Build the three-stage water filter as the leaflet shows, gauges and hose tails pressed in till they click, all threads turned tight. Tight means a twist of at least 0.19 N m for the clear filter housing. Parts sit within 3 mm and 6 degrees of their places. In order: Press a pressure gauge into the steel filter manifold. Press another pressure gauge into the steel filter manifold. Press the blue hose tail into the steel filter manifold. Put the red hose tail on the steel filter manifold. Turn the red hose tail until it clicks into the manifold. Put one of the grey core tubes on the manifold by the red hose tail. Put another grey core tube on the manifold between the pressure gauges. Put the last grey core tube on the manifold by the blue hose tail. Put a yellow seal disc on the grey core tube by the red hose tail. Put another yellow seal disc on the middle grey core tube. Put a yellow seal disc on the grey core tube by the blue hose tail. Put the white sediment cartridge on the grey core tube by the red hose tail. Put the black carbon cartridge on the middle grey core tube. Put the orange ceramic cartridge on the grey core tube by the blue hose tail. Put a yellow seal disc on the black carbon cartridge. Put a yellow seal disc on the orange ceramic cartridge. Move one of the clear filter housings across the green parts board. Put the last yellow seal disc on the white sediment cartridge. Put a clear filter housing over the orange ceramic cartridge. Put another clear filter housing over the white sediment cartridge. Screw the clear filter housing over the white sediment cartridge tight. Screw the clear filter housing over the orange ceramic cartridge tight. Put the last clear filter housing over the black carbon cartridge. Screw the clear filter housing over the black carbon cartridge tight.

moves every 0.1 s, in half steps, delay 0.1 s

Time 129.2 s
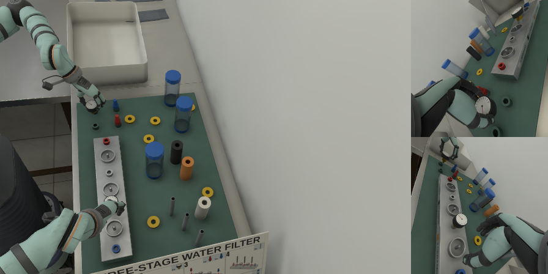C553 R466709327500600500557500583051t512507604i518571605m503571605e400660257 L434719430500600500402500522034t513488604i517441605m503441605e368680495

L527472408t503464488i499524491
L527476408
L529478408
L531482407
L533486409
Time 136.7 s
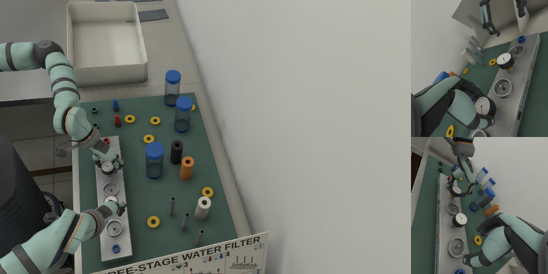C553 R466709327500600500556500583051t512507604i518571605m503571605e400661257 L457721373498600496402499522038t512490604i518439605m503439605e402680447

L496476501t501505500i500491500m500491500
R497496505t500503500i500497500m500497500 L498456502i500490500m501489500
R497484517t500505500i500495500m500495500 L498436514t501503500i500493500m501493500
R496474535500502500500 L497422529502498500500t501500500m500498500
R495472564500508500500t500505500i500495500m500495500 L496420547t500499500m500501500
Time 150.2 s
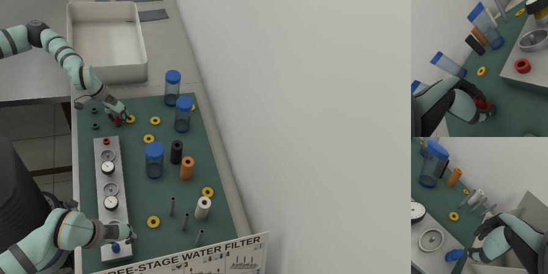C553 R477709315500600501598500519026t513519604i518557605m504558605e401661258 L454733429500600500401500513017t513477604i518448605m503447606e380693486

R582464515498534498500e577502550 L500490502t500493499i500503499m500502499
R579468513497536496500 L496476499t501486496i499505497m500504498
R579474511500536498500 L492464491t501488497
R581478513500534498500 L488454467t501488497i499507498m500505498
R583484512497534496500m499501500 L484450444t500490497m500506498
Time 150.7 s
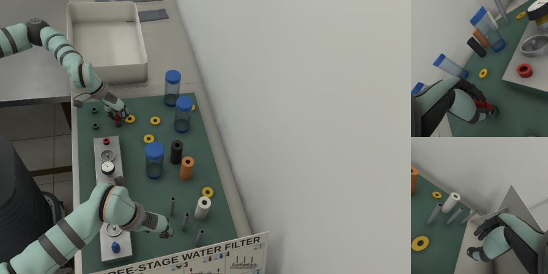C553 R500700319499600501599501487025t512520605i518558606m504558605e421662271 L455729428500600500401500513015t513476604i518449605m503448605e380690486

R585490512497536496500 L482448430t500489497i500508498
R588498513498534498500 L479450424t500487496i500509497
R581510513497530496500 L479460426t501485496m501506498
R569522511497526496500 L481472438i499509497e530486460
R542530507499516496500 L485492460
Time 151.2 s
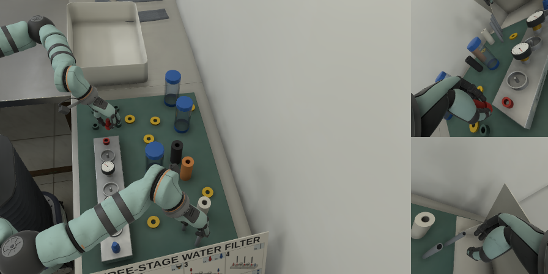C553 R524699322499600501590501457025t512520604i518558606m503559605e438665294 L450717410500600500401500513014t513476604i518450605m503448605e388680477

R517530503499508496500e516516532 L491510481t501487496i499507497
R504516501e507506517 L495508493t500489497i500507498
R498502500 L496502499i500506498m500506498
R496498501498500498500
hold
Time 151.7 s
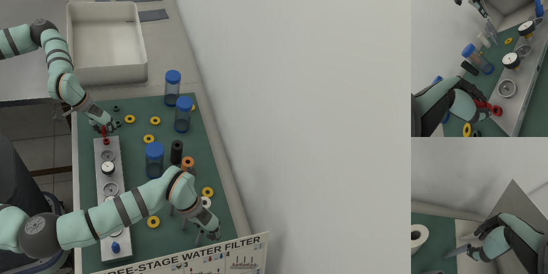C553 R531705323500600501587500450025t512520604i518558606m503559605e442668303 L449718404500600500401500513014t513476604i518450605m503448606e391681473

hold
hold
hold
R494496501
hold
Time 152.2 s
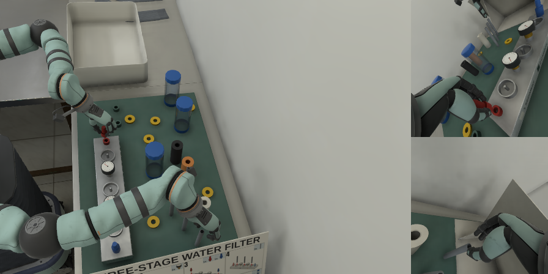C553 R531706323500600500587500450025t512520604i518558606m503559605e442668303 L449718404500600500401500513014t513476604i518450605m503448606e391681473

L498502500
L500510498
L499514496
L498516498
L498514500
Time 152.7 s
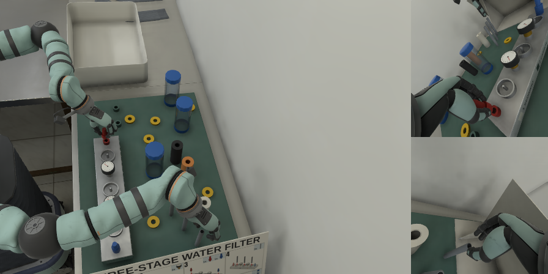C553 R531706323500600500587500450025t512520604i518558606m503559605e442668303 L449720403500600500401500513014t513476604i518450605m503448606e391682473

L496514501
L496510501
L498504500
hold
hold
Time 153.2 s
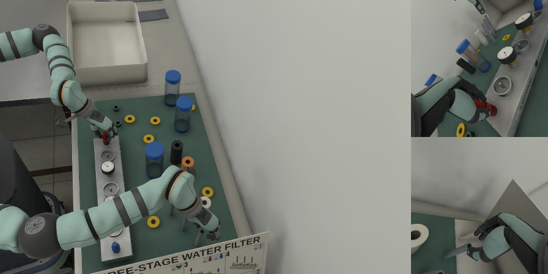C553 R531706323500600500587500450025t512520604i518558606m503559605e442668303 L449724403500600500401500513014t513476604i518450605m503448606e392685473

hold
Lt500494499i499503499m500503499
Lt500501500i500501500m500501500
Li500499500m500499500
Lt500501500i500498500m500498500
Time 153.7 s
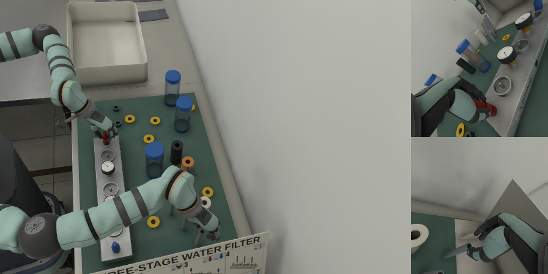C553 R531706323500600500587500450025t512520604i518558606m503559605e441668303 L449724403500600500401500513016t513477605i518450605m503448606e392685473

Lt500501500i500497500m500497500
Lt500502500i500497500m500497500
Lt500503500i500497500m500497500
Lt500501500i500496500m500497500
Lt500499500
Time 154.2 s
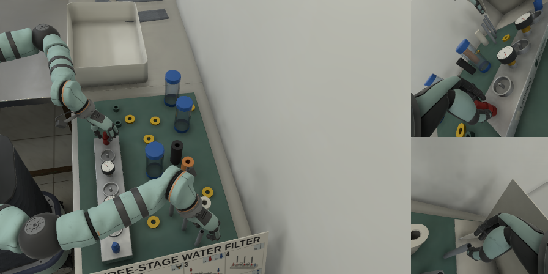C553 R531706323500600500587500450025t512520604i518558606m503559605e442668303 L449724403500600500401500513022t513479605i518446605m503444606e392685473

Lm501499499
L496492503
L497484505
L497484505t500494500i500506500m500505500
L496490503
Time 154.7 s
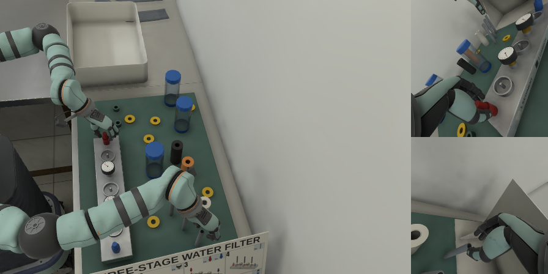C553 R531706323500600500587500450025t512520604i518558606m503559605e442668303 L449723403500600500401500513023t513479605i518443606m504443605e391684473

Lt500494500i500506500
Lt500494500i500506500m500505500
Lt500495500i500506500m500505500
Lt500500499m500505500
Lt500500499i499501499m500505500
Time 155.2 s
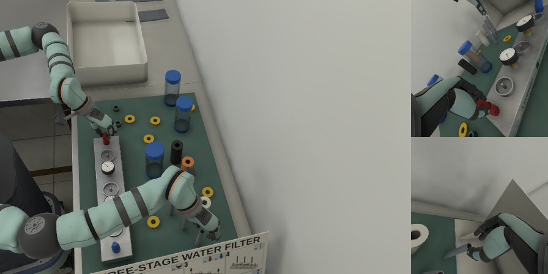C553 R531706323500600500587500450025t512520604i518558606m503559605e442668303 L449722404500600500401500513010t513472605i518450606m503450605e391684473

Lt501491498i499507498m500502499
Lt503475491i498514494m500505497
Lt504465483i498522490m501508495
Lt503471487i499519491m501508496
hold
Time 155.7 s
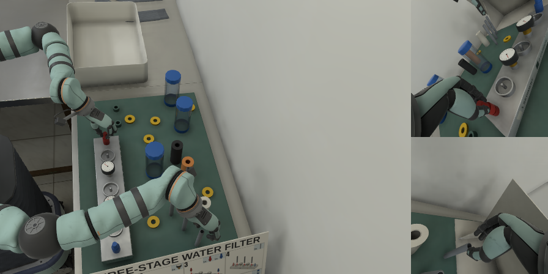C553 R531706323500600500587500450025t512520604i518558606m503559605e442668303 L449722404500600500401500513005t513470604i518453606m503452605e391684473

Li498520491m500510495
Lt504472486i499520490
Lt504468483i499522489m500511494
Lt505466481i497523488m501512494
Lt505465480i497523487m501512493
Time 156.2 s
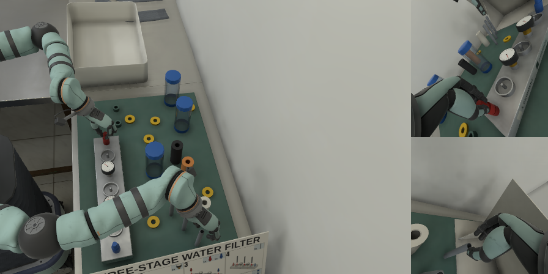C553 R531706323500600500587500450025t512520604i518558606m503559605e442668303 L449722404500600500401500513004t512469604i518454605m502452605e391684473

L498500502
L498506502i497521488m502513493
L501510504t505469482i498516490m504516492
L501512504
L501516504
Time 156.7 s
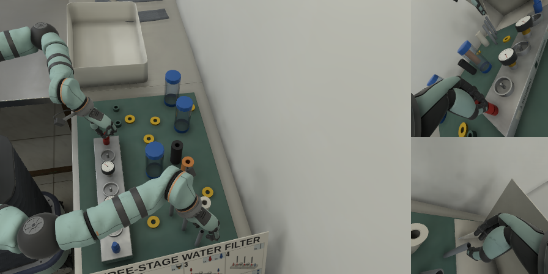C553 R530705323500600500587500450025t512520604i518558606m503559605e442668303 L449722403500600500401500513000t512466603i518462602m501449606e391684473

L501520504i498515491m503518491
L501522504t506468481m503515493
L503526504
L503526504
Lt507468481m501516493
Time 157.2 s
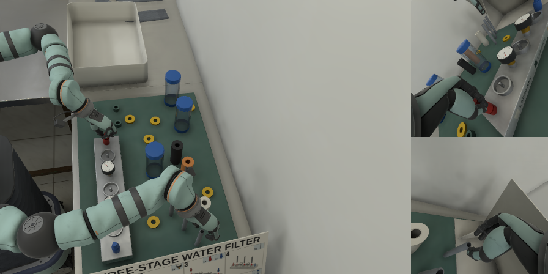C553 R530705323500600500587500450025t512520604i518558606m503559605e442668303 L449723403501600500401501513000t510466603i517465601m503449605e391685473

hold
hold
L503522504t509462474i498516488m502518492
L503524504t510461472i498518487m503519491
hold
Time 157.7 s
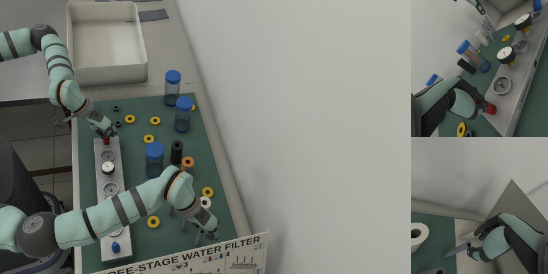C553 R530705323500600500587500450025t512520604i518558606m503559605e442668303 L449724403501600500401501513000t510466603i517465601m502449605e391685473

L503528504
hold
hold
hold
hold
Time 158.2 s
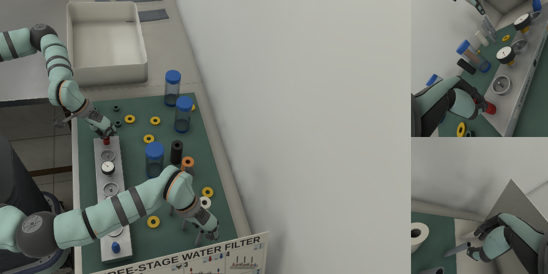C553 R530705323501600500587499450025t512520604i518558606m503559605e442669304 L448724403501600500401501513000t510465602i517466601m500450604e391686473

L505530503
L505532503
hold
L505534505
hold
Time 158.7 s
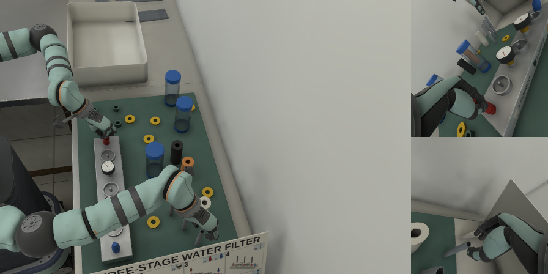C553 R530705323501600500587499450025t512520604i518558606m503559605e442669304 L448724403502600500401502513000t509465602i517466601m500450604e391686473

hold
L505522505t509466477i499513490m504516494
L505512505t508468481i499511492m504515495
L505502503t506478489i500503497m504510497
L503496504t504501500i501486503m503499500
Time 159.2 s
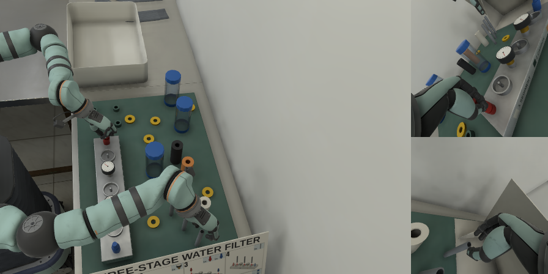C553 R530706323500600500587500450025t512520604i518558606m503559605e442669304 L448724403501600500401501513000t509464602i517466601m499450604e391685473

L503496504t503517502i501476504m503491500
Lt504518502i502472504m502490499
R496496503 Li502469505m501489500
Lm502494500
Li500496500m501499500
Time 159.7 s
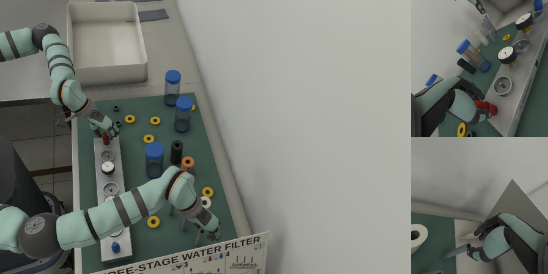C553 R531706323500600500586500450025t512520604i518558606m503559605e442668303 L449723404500600500401500513028t512480604i518440605m502439605e391685473

L494494499i499503500m501501500
L496484499i499505500
L496474501
L496466503
L496462503
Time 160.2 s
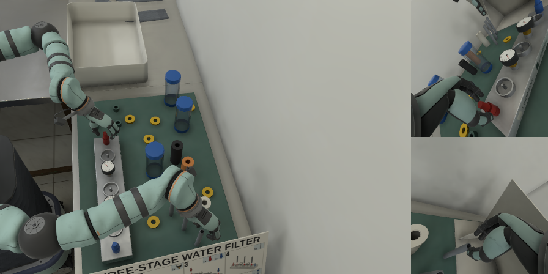C553 R531705323500600500587500450025t512520604i518558606m503559605e442668303 L449720404500600500401500513034t512484605i517437605m503438605e391683473

L496466501
L496474501
L496484501
hold
hold
